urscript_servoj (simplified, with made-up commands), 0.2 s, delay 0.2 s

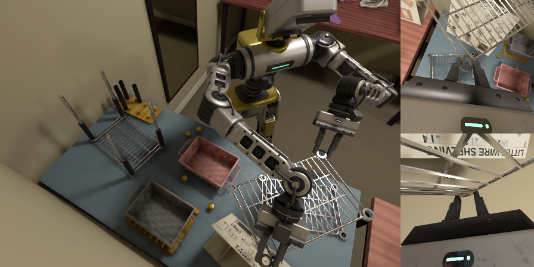R joints 112 28 -116 58 66 -71 -104, 691 -350 362, 56 -51 -65, 67 74 0, 30. L joints 79 19 -58 109 60 -87 37, 476 -40 359, 51 -46 -72, -67 -74 0, 30. Torso joints 455. Base. Camera 697 -508 986, -54 16 -82, 31 95 -2
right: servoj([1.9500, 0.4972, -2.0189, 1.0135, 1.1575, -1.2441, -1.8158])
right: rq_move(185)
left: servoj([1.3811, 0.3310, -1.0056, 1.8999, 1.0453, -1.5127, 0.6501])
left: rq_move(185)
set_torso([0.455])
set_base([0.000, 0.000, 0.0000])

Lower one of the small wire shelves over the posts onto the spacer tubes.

right: servoj([1.9805, 0.4659, -1.9556, 0.7970, 1.2112, -1.2218, -2.0735])
right: rq_move(204)
left: servoj([1.5256, 0.1573, -0.9882, 1.7394, 1.0451, -1.5825, 0.7105])
left: rq_move(204)
set_base([0.000, 0.000, -0.0001])
